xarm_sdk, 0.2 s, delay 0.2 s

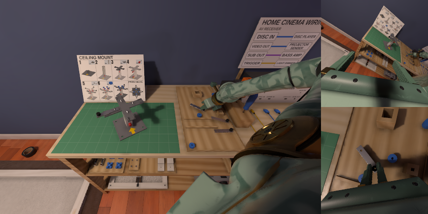R 382 -592 39, 49 -12 -87, -25 -97 -1, 14. L 292 367 317, 67 -56 -49, -46 -83 32, 110. Base. Head -40 43. Camera 141 -53 531, 57 -47 -68, -64 -77 0
right.set_servo_cartesian([382.2, -592.3, 39.5, -179.4, -30.0, -14.5])
right.set_gripper_position(108)
left.set_servo_cartesian([291.9, 366.6, 317.0, 146.8, -54.5, -1.3])
left.set_gripper_position(850)
base.move(0.0, 0.0, 0.0)
head.move(-39.5, 42.6)

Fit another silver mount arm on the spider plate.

right.set_servo_cartesian([381.9, -591.9, 67.3, -179.4, -30.0, -14.5])
right.set_gripper_position(0)
left.set_servo_cartesian([291.8, 367.0, 317.0, 146.8, -54.6, -1.3])
